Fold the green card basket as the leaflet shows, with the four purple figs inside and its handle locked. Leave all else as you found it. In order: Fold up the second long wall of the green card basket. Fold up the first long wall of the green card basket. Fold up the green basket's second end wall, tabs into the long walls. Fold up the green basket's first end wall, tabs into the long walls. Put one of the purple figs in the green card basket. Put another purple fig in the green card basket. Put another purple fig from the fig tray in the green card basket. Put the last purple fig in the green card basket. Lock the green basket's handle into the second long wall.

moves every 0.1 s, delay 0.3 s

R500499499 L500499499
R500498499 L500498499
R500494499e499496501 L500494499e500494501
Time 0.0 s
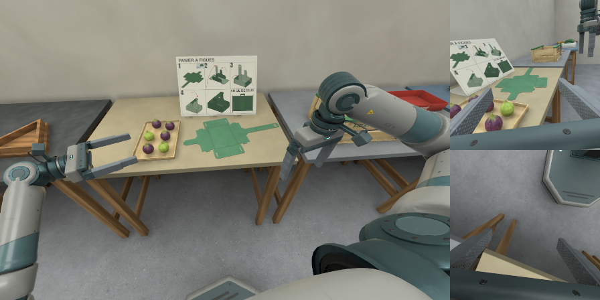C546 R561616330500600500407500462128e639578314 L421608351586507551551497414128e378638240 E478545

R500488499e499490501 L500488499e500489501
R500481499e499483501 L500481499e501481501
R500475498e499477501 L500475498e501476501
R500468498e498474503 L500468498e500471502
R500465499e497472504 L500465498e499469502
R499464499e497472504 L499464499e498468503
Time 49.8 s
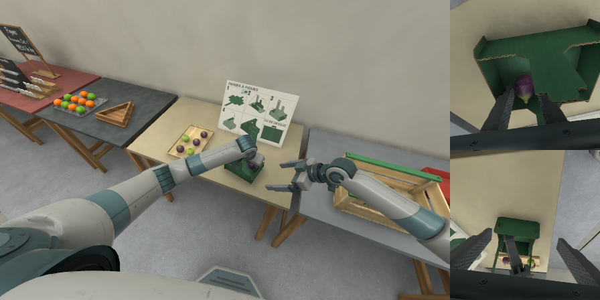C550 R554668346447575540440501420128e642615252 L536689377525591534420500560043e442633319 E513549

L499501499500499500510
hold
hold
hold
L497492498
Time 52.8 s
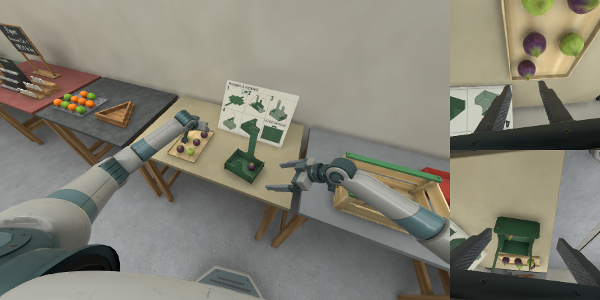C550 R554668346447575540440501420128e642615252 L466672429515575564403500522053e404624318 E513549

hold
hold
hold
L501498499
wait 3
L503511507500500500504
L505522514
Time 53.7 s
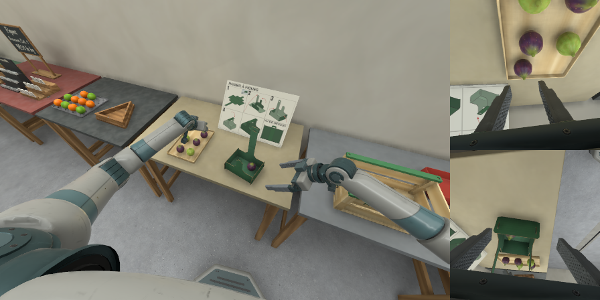C550 R554668346447575540440501420128e642615252 L466672430514574565402500522053e404624318 E513549

L506532517
L505534515
L503533510
L501529507
L501520503
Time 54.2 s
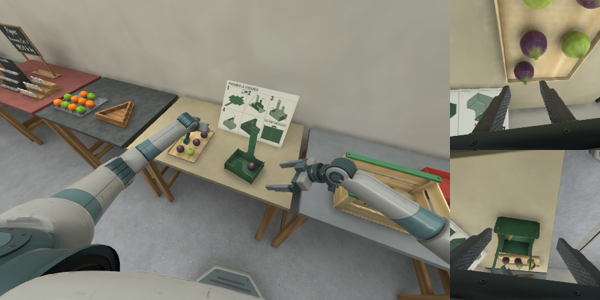C550 R554668346447575540440501420128e642615252 L468678434514575565402500522057e408625319 E513549

L500511501
hold
hold
hold
hold
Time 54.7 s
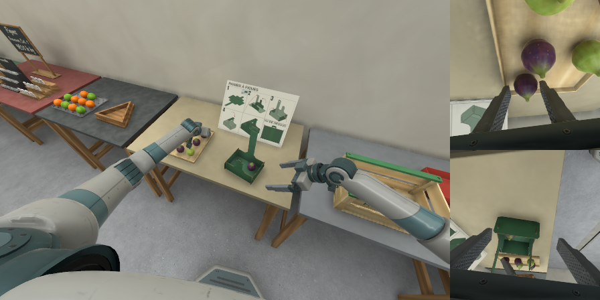C550 R554668346447575540440501420128e642615252 L468688436514574565402500522057e414627320 E513549

L500499499500499500497
L500499499500499500496
hold
L499498499500500500497
hold
L499498499500500500497
hold
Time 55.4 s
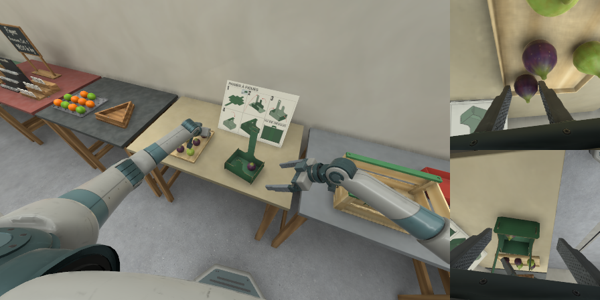C550 R554668346447575540440501420128e642615252 L468688436514575565402500521050e415627320 E513549

L500499499500500500497
hold
hold
L499490498
L499474495501500499497
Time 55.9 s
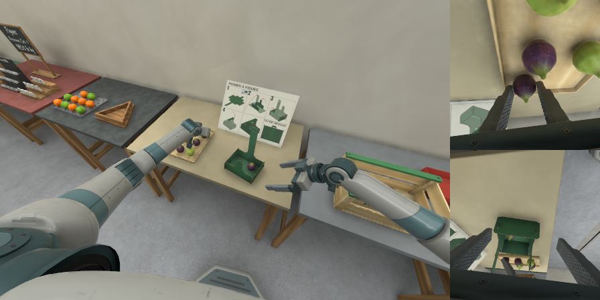C550 R554668346447575540440501420128e642615252 L468688436514575565402500521045e415627320 E513549

L500456491500501500496
L504445485499503500508e479485505
L515448474496506502500e482483507
L530463461492511503500
L544478450490516504500
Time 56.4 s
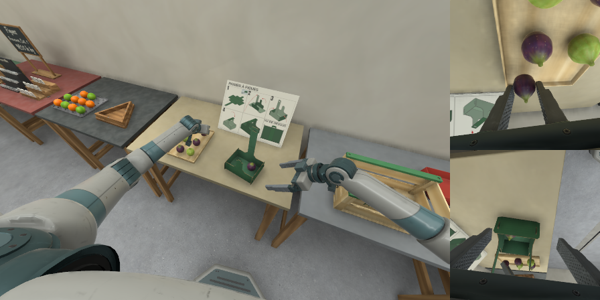C550 R554668346447575540440501420128e642615252 L468680435514574565402500521043e412626319 E513549

L552489443487519505500
L556495440487520506500
L557497439486521506500
L559500439487519505500
L560502442489516505500
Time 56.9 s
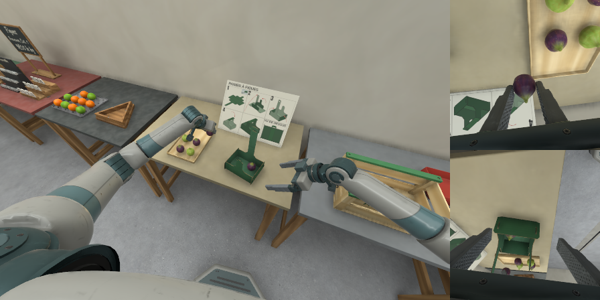C550 R554668346447575540440501420128e642615252 L481668419521582554407499537044e408621321 E513549

L562504445492512503500
L563506450495508502500e540508504
L561507456497505501500
L555508462
L542506472
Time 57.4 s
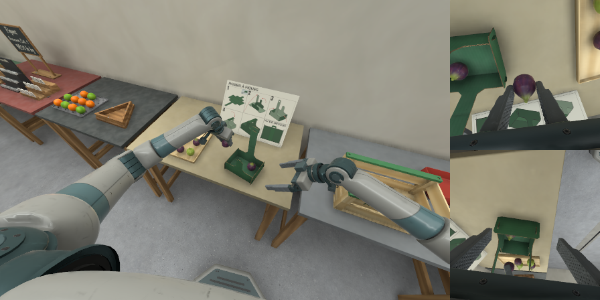C550 R554668346447575540440501420128e642615252 L507669395525590536418500557044e420623325 E513549

L525504482
hold
hold
hold
hold
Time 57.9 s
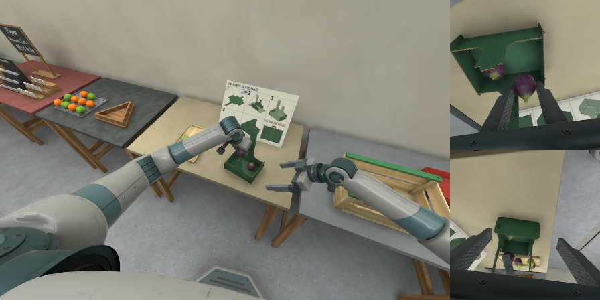C550 R554668346447575540440501420128e642615252 L522672385525591534419500559044e430626324 E513549

hold
hold
hold
L498499500
hold
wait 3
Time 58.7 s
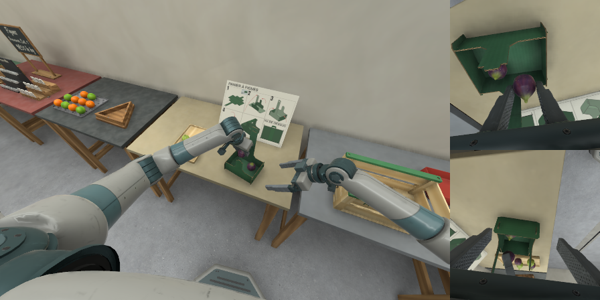C550 R554668346447575540440501420128e642615252 L523672385525591534420500559044e431626324 E513549

L500511501
L501524502
L502535503
L502538503
L502535502
L502529502
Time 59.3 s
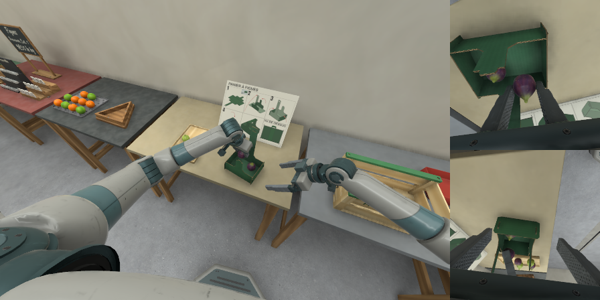C550 R554668346447575540440501420128e642615252 L523678386525591534419500559044e431628323 E513549

L500519501
L499510500
hold
L499501499
hold
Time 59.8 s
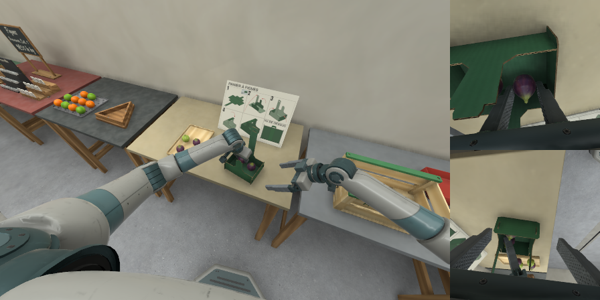C550 R554668346447575540440501420128e642615252 L524689387525591534420500559044e433631320 E513549

hold
L499501499500500500510
hold
hold
hold
L498493497
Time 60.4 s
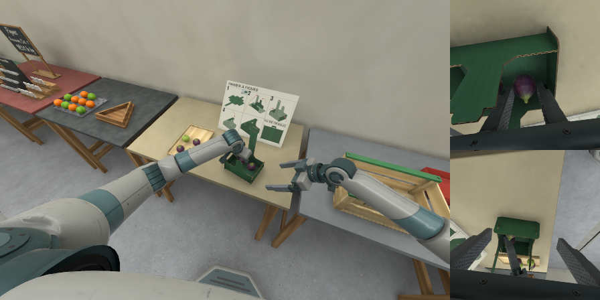C550 R554668346447575540440501420128e642615252 L524689387525590534420500559054e433631320 E513549

L495483494
L493469492
L493455492e491486512
L489449498
L480451507
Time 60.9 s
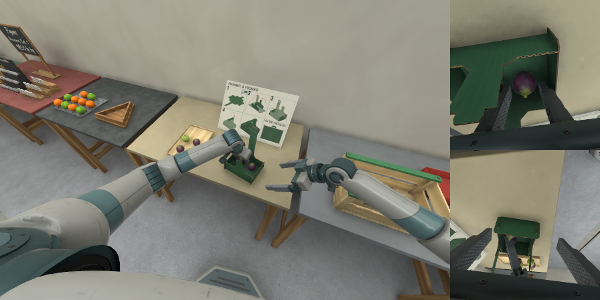C550 R554668346447575540440501420128e642615252 L523688386525590534420500559054e433631320 E513549

L466462519
L454476527
L444489533500498500500
L438496534501495499500
L434500532503492499500
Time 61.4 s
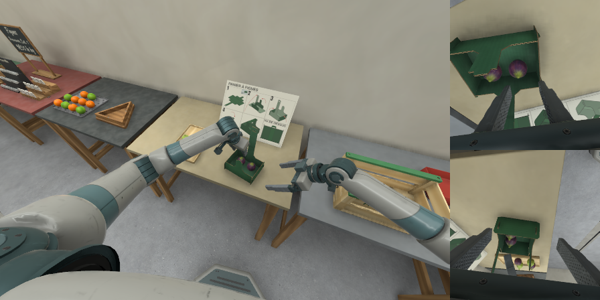C550 R554668346447575540440501420128e642615252 L518671387525590535420500559054e426625324 E513549

L432502529504488498500
L431503527505485498500
L430504525506483498500e461499483
L429505524507482497500e462500482
L428505523507481497500e464500481
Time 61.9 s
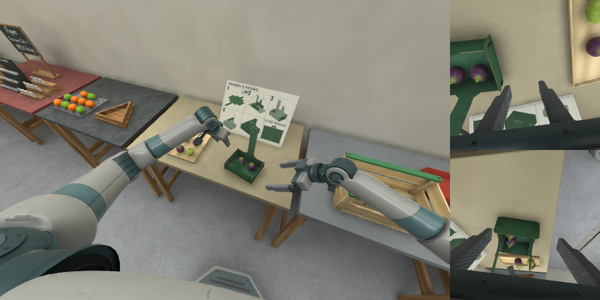C550 R554668346447575540440501420128e642615252 L492669401523589539414500552054e408622322 E513549

L433505521507482497500e469501482
L440504519506484498500
L455502514505488499500
L472501508503492499500
hold
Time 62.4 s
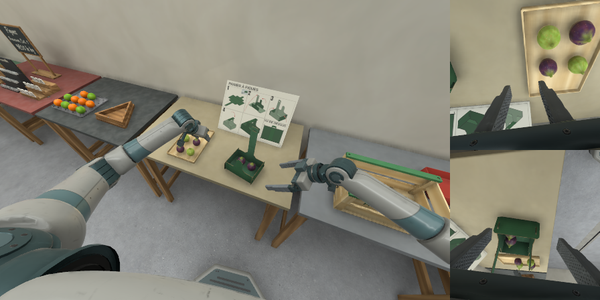C550 R554668346447575540440501420128e642615252 L468671409517585550405500532054e397621316 E513549

hold
hold
hold
hold
hold
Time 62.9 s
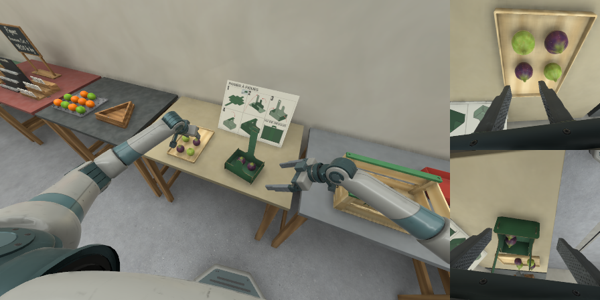C550 R554668346447575540440501420128e642615252 L456672413512583555402500521054e392621312 E513549

L501499498
hold
hold
L501499499
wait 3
L502510507500500501503
L504522514
L505531517
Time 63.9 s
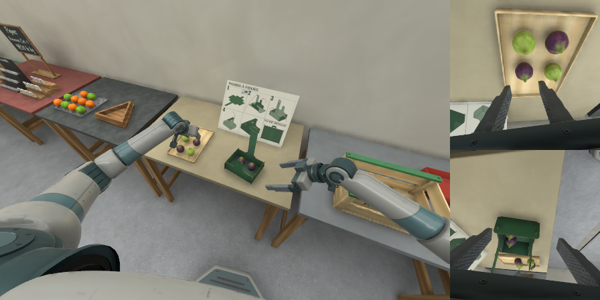C550 R554668346447575540440501420128e642615252 L457672413512583555402500521054e392622312 E513549

L504534515
L503533511
L502529507
L501520504
hold
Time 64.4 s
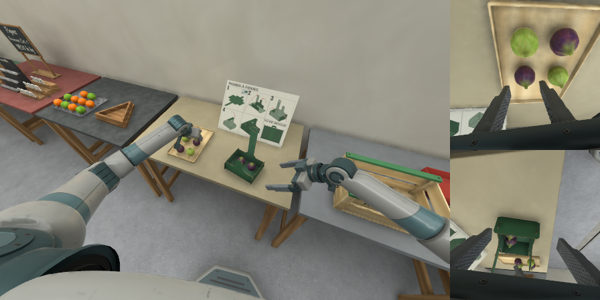C550 R554668346447575540440501420128e642615252 L458681418511583554402500521057e397624314 E513549

L500504500
hold
hold
hold
L500499499500501500497
